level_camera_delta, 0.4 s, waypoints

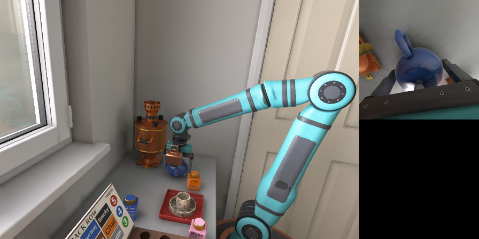R 31 523 897, 0 100 0, 97 0 -25, 110. Camera 558, 2 30 95, 100 -8 0

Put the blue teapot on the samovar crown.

R500495500500500500484
